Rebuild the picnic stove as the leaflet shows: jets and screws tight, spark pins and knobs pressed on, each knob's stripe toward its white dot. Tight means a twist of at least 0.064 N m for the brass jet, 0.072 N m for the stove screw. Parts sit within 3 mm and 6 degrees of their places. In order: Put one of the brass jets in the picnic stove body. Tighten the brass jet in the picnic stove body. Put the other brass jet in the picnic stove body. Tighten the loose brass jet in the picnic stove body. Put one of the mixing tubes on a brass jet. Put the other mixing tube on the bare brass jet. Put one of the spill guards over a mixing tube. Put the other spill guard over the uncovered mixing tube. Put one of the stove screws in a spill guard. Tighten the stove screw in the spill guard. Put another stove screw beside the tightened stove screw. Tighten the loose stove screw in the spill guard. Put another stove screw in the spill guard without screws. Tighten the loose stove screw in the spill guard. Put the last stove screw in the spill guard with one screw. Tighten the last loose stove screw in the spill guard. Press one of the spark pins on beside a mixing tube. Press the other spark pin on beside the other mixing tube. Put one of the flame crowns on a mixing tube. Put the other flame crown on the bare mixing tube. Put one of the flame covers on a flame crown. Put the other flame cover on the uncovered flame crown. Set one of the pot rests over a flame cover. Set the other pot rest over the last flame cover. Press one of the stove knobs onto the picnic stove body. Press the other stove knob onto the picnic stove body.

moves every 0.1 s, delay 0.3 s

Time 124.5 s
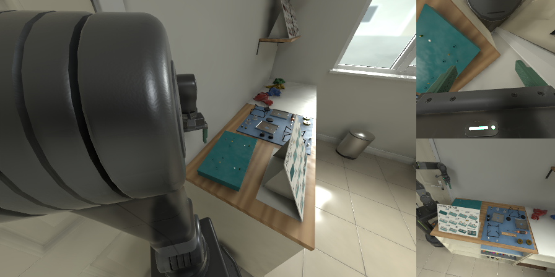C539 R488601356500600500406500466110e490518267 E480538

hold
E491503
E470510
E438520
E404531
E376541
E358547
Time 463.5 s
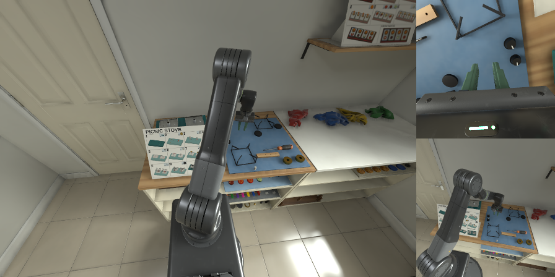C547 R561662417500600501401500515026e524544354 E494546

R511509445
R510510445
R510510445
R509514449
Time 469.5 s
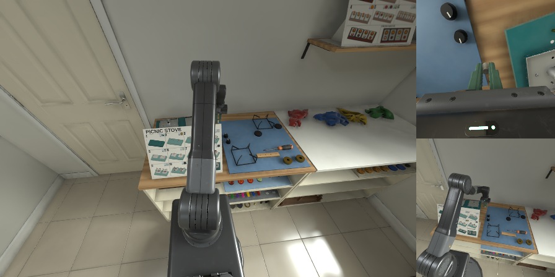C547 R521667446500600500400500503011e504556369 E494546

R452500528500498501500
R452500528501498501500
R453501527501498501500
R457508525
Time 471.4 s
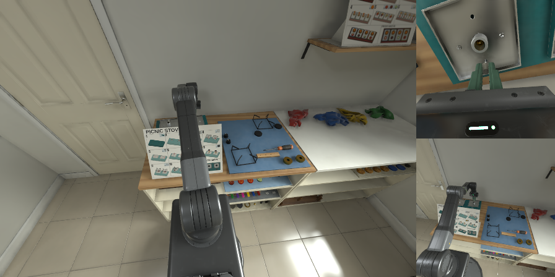C547 R477676472498600502400498498011e480586383 E494546

R499502498499499500500
R498504498
R498504499500500501500
R499504499
R501504498
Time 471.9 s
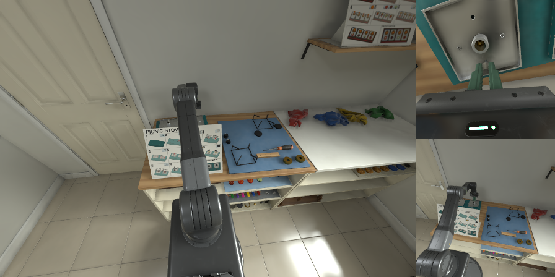C547 R477676472498600501400498498011e480586383 E494546

R501505498
R500504499
R500504499
R500504499
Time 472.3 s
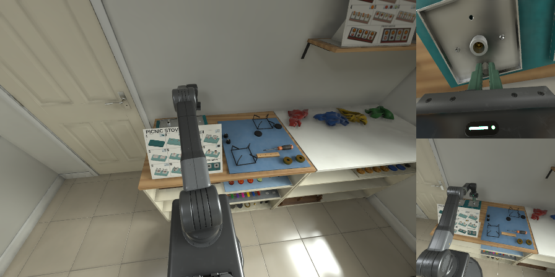C547 R477679471497600501400497498011e480587384 E494546

R500504499
hold
hold
R500500499
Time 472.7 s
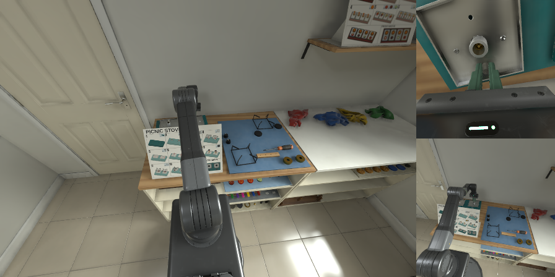C547 R477680471497600501400497498011e480588384 E494546

R500498499
R500497499
hold
hold
R500497499500499500514
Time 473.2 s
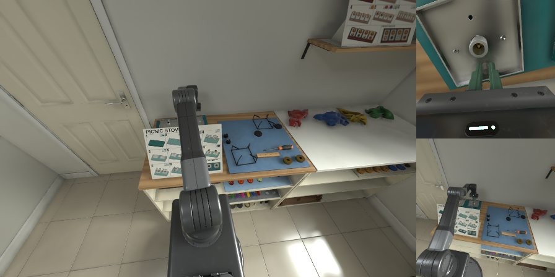C547 R477680471497600501400497498011e480589384 E494546

R500497499500499500512
hold
hold
R500495499
R501487499
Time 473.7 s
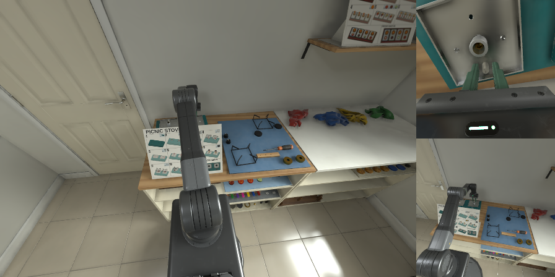C547 R477680472497600501400497497025e480588384 E494546

R506477496
R516471491
R528475484500501500540
R541488478500501500540
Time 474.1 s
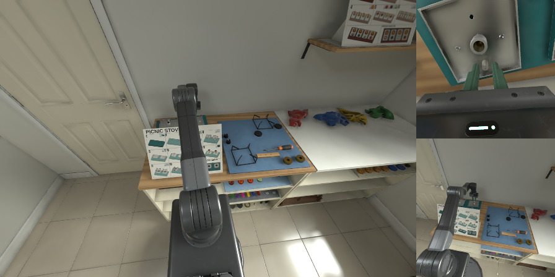C547 R477677472497600501400497497023e480587383 E494546

R549498474500500500540
R551502473500500500540
R550502473500500499540
R550502473499500499528
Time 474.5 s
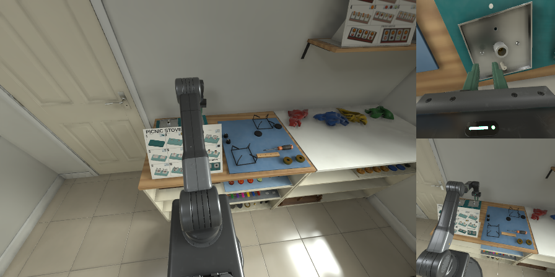C547 R488669466497600501400497497023e486574379 E494546

R550502473
R550502473
R550502473
R550501473500500499500
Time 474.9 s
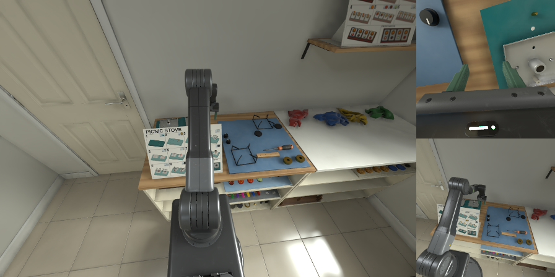C547 R509670455497600501400497497063e497565375 E494546

R550502473
R550501473
R550502473
R550502473
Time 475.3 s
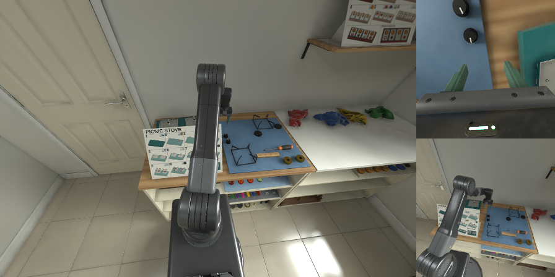C547 R531671444497600500400497497068e509559371 E494546

R549502473500500499500
R549501474
R549502473
R550502473
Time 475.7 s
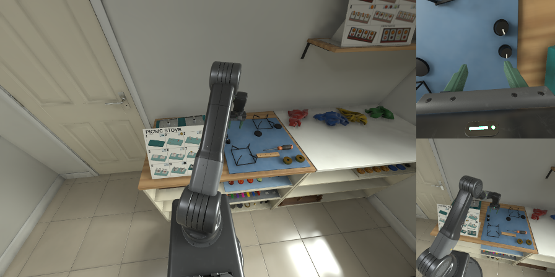C547 R553672433498600500400498497068e521557367 E494546

R549502473
R549501474500500499500
R549501473
R549502473
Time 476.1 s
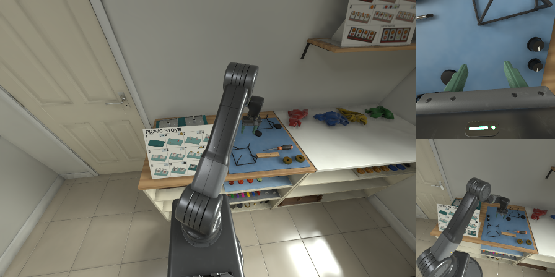C547 R577674420498600501400498497068e533556363 E494546

R549502473
R550502473499500499500
R550501473
R549502473500500499500
